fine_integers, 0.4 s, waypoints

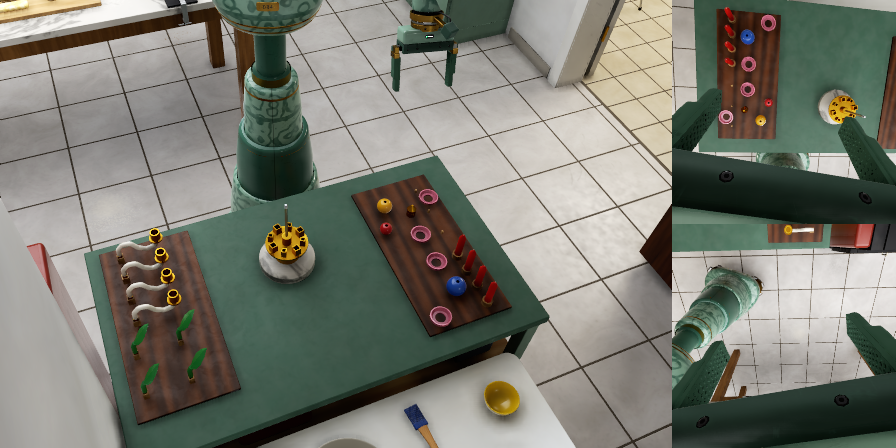R 443 -336 775, 0 -1 -100, 50 -86 1, 110. L 573 335 596, 34 3 -94, 16 -99 3, 110. Base. Camera 1689 26 1509, -62 8 -78, 7 100 4
44336,-33606,77453,30236,8185,6,11000,57317,33534,59607,30808,2512,5483,11000,0,0,0

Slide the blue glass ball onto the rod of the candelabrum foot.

44323,-33620,77454,30241,8182,2,11000,57002,34319,59903,31128,2873,5325,11000,1,0,0
